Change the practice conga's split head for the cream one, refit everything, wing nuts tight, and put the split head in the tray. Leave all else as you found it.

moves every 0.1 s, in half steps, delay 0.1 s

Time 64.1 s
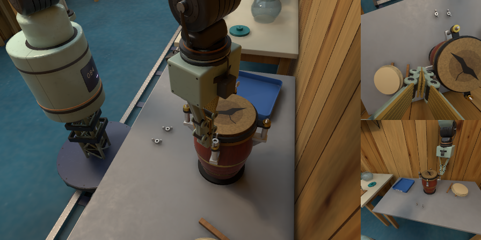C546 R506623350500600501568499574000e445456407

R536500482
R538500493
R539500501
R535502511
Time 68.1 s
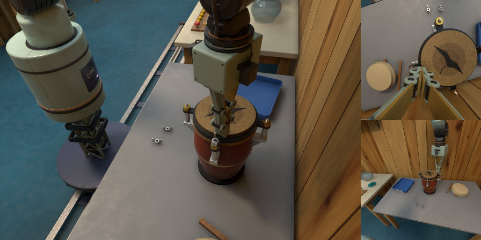C546 R516623360500600500568500574000e450456413

R481500512
R470498517
R463498512
R462500500
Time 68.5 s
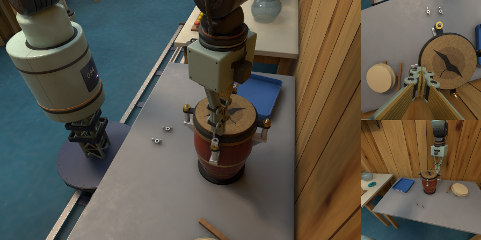C546 R512623362500600500568500573000e447453415

R463500490
R468500480
R475500471
R487500465
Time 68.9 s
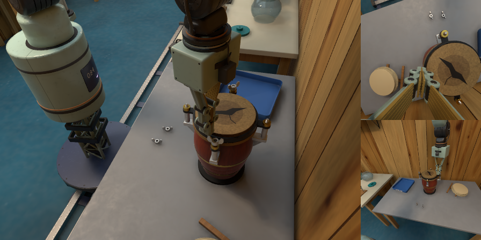C546 R504622360501600500568499574000e444452413

R498502463
R507500462
R517500463
R519492474
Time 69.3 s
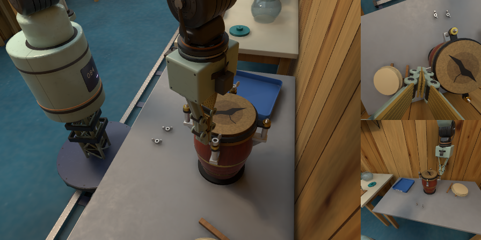C546 R505622351500600501568499574000e444455408

R512480485
R507476500497516499500
R509480511499542498500
R515492516500564500540
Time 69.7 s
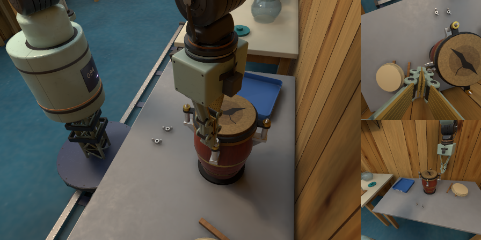C546 R507619350500600500573500568000e444454409

R513496518500572500500
R513494518500572500500
R513494518500572500500
R513496513500558500500
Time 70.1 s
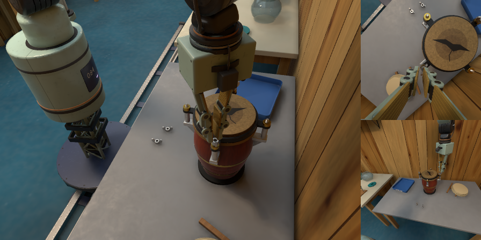C546 R510618354500600500597500524026e445453412

R507498507500530500500
hold
hold
hold
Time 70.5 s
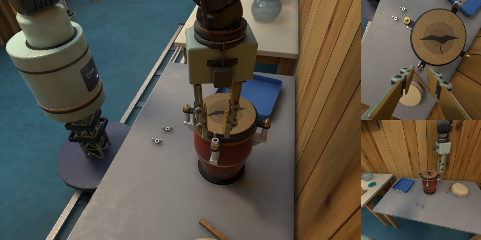C546 R511617355500600500600500504040e445453413

R501514497500502500500
R501526497
R501530497500502500500
R500522500
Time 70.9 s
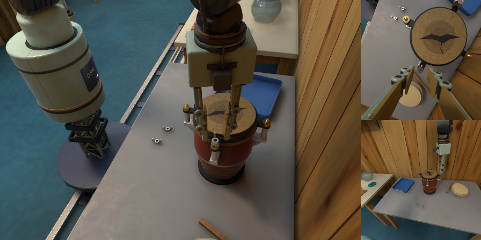C546 R511621354500600500600500503040e447455411

hold
R500504500
hold
R500500500500500500460
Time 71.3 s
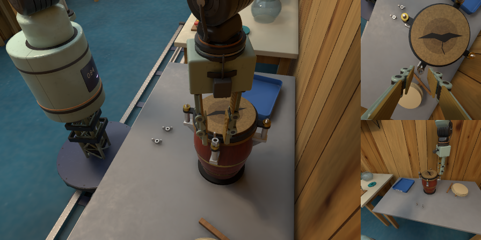C546 R511623355500600500600500503040e448456411

hold
hold
hold
hold
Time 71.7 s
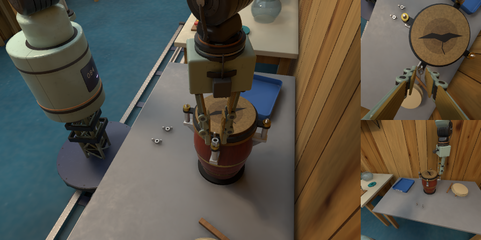C546 R511623355500600500600500503011e448456410

hold
hold
hold
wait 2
R500500500500466500500
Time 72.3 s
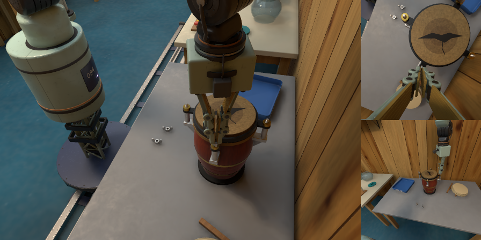C546 R511623355500600500600500503003e448456410

R500498500500432500500
R500498500500416500500
R500498500500416500500
R500498500500416500500
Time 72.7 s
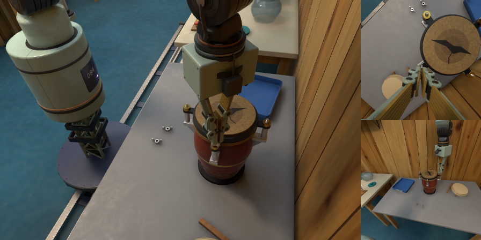C546 R511623355500600500584500554003e448456410

R500496500500416500500
R500496500500416500500
R500496500500416500500
R500496500500416500500
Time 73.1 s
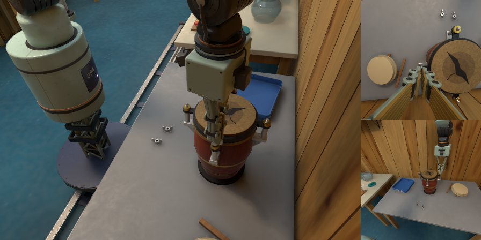C546 R511623355500600500539500592003e448456410

R500494500500416500500
R500494500500416500500
R500494500500416500500
R500494500500416500500
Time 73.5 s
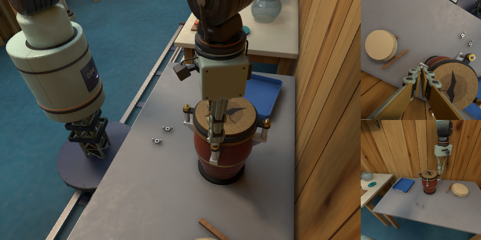C546 R511623355500600500479500598003e448456410

R500492500500416500500
R500492500500422500500
R500492500500450500500
hold
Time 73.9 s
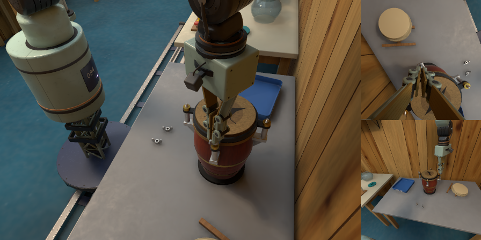C546 R511621354500600500433500574003e447455411

hold
hold
R500480500
R495458503500502500500
